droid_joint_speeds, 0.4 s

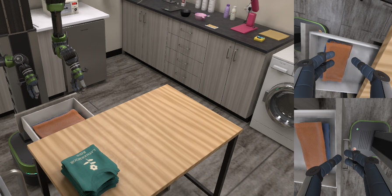R joints -60 -33 129 -38 -67 -123, 260 -60 856, 11 1 -99, -98 -16 -11, 6, tips 0 -12 145, 12 11 146, -12 11 147. L joints -15 -13 125 -17 -72 -155, 435 161 909, 5 0 -100, 98 18 5, 39, tips 0 28 145, 12 -27 147, -12 -27 146. Torso joints 667. Base. Camera 1804 -473 1851, -63 55 -56, 63 77 5

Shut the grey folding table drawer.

[-0.73, -0.05, -0.15, -0.30, -0.27, 0.66, 0.95, 0.000, 0.000, 0.000, 0.000, 0.000, 0.000, 0.000, 0.000, 0.000, 0.10, -0.12, 0.19, 0.02, -0.01, -0.06, 0.69, 0.000, 0.000, 0.000, 0.000, 0.000, 0.000, 0.000, 0.000, 0.000, 0.000, 0.000, 0.000, 0.000]
